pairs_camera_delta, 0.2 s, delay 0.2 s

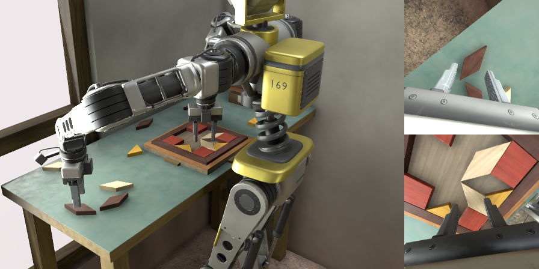R 8 11 1598, -1 89 45, 99 -3 10, 48. L -340 171 1289, -1 89 45, -7 -45 89, 54. Base. Camera 782, 1 -89 -45

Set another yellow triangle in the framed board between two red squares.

R: position x=-81 y=-6 z=-6 rotation rx=-0.1 ry=+7.8 rz=+3.8 grip=+6 | L: position x=+0 y=+0 z=+0 | base forward=+0 left=+0 turn_left=+0.0
